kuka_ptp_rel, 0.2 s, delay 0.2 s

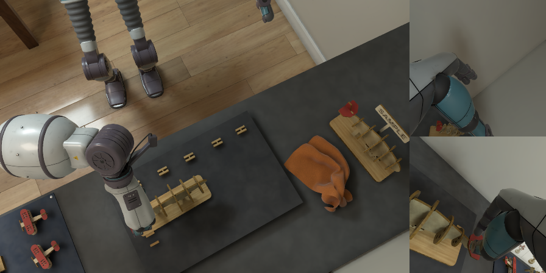R joints 105 28 -73 100 40 -89 52, 823 -23 950, 6 -20 -98, 99 15 3, 1, tips 21 42 153, 24 74 155, 9 54 91. L joints 30 143 20 141 -113 100 25, 566 405 1358, 90 37 -23, 38 -93 0, 119, tips 21 14 152, 30 -130 154, 6 -130 154. Torso joints 392. Camera 964 111 1984, -28 8 -96, 29 96 0

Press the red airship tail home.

R: PTP_REL {A1 -0.80, A2 0.05, A3 -0.17, A4 -0.43, A5 -0.61, A6 0.83, A7 -0.01}
R: GRIP(2.4)
R: SET_thumb({thumb_x 0.2, thumb_y 1.1, thumb_z -0.1})
L: PTP_REL {A1 -0.53, A2 0.39, A3 0.36, A4 -0.30, A5 0.20, A6 0.00, A7 0.13}
